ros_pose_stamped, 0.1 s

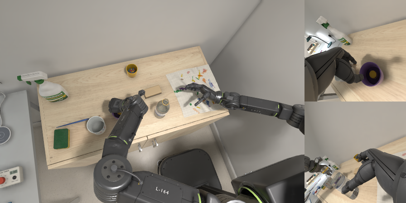R 484 49 160, -8 99 -12, 100 8 0, 81, tips 13 -10 103, 18 90 104, 3 89 105, -11 90 102, -23 86 87. L 532 405 123, 0 0 -100, -61 -79 0, 21, tips 13 -16 104, 12 -63 105, 5 -36 62, -9 -34 55, -18 -33 49. Camera 272 404 956, 28 -19 -94, -30 -95 10
right_pose: {position: {x: 0.4841, y: 0.0486, z: 0.1602}, orientation: {x: -0.509, y: -0.550, z: -0.451, w: 0.485}}
right_gripper: {position: 0.0806}
right_thumb: {thumb_x: 0.0130, thumb_y: -0.0104, thumb_z: 0.1033}
right_index: {index_x: 0.0177, index_y: 0.0895, index_z: 0.1040}
right_middle: {middle_x: 0.0028, middle_y: 0.0894, middle_z: 0.1050}
right_ring: {ring_x: -0.0109, ring_y: 0.0896, ring_z: 0.1025}
right_little: {little_x: -0.0230, little_y: 0.0862, little_z: 0.0866}
left_pose: {position: {x: 0.5319, y: 0.4052, z: 0.1228}, orientation: {x: 0.947, y: -0.322, z: 0.001, w: 0.001}}
left_gripper: {position: 0.0213}
left_thumb: {thumb_x: 0.0125, thumb_y: -0.0156, thumb_z: 0.1042}
left_index: {index_x: 0.0123, index_y: -0.0629, index_z: 0.1052}
left_middle: {middle_x: 0.0053, middle_y: -0.0361, middle_z: 0.0624}
left_ring: {ring_x: -0.0086, ring_y: -0.0340, ring_z: 0.0554}
left_little: {little_x: -0.0178, little_y: -0.0334, little_z: 0.0494}

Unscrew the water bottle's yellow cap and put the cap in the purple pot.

right_thumb: {thumb_x: 0.0130, thumb_y: -0.0103, thumb_z: 0.1035}
right_index: {index_x: 0.0177, index_y: 0.0901, index_z: 0.1042}
right_middle: {middle_x: 0.0029, middle_y: 0.0896, middle_z: 0.1050}
right_ring: {ring_x: -0.0108, ring_y: 0.0897, ring_z: 0.1025}
right_little: {little_x: -0.0234, little_y: 0.0879, little_z: 0.0855}
left_pose: {position: {x: 0.5339, y: 0.3929, z: 0.1233}, orientation: {x: 0.935, y: -0.351, z: 0.035, w: 0.036}}
left_gripper: {position: 0.0360}
left_thumb: {thumb_x: 0.0125, thumb_y: -0.0040, thumb_z: 0.1042}
left_index: {index_x: 0.0123, index_y: -0.0746, index_z: 0.1052}
left_middle: {middle_x: 0.0052, middle_y: -0.0362, middle_z: 0.0622}
left_ring: {ring_x: -0.0087, ring_y: -0.0335, ring_z: 0.0556}
left_little: {little_x: -0.0177, little_y: -0.0329, little_z: 0.0499}
